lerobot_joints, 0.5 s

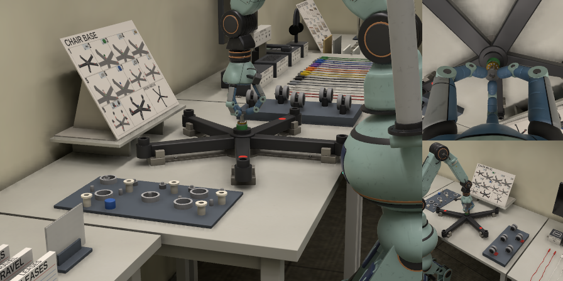R joints 15 24 122 2 28 -34, 377 -112 109, -2 -1 -100, 95 30 -2, 19, tips 0 -19 132, 15 8 131, -15 8 131. Torso joints 285. Base. Camera -206 1663 582, 34 -90 -28, -94 -35 -2
{"j1.pos": 15.3, "j2.pos": 24.5, "j3.pos": 121.5, "j4.pos": 1.9, "j5.pos": 27.8, "j6.pos": -34.2, "grip.pos": 14, "thumb_x.pos": 0.0, "thumb_y.pos": -18.6, "thumb_z.pos": 131.6, "index_x.pos": 15.1, "index_y.pos": 8.4, "index_z.pos": 131.5, "middle_x.pos": -15.1, "middle_y.pos": 8.2, "middle_z.pos": 131.5, "t1.pos": 285.2, "forward.pos": 0.0, "left.pos": 0.0, "turn_left.pos": 0.0}

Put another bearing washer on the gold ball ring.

{"j1.pos": 15.1, "j2.pos": 26.2, "j3.pos": 121.6, "j4.pos": 2.0, "j5.pos": 26.0, "j6.pos": -34.2, "grip.pos": 3, "thumb_x.pos": 0.0, "thumb_y.pos": -16.5, "thumb_z.pos": 130.3, "index_x.pos": 13.1, "index_y.pos": 5.4, "index_z.pos": 129.5, "middle_x.pos": -14.1, "middle_y.pos": 6.2, "middle_z.pos": 130.5, "t1.pos": 285.2, "forward.pos": -0.3, "left.pos": -0.2, "turn_left.pos": 0.0}
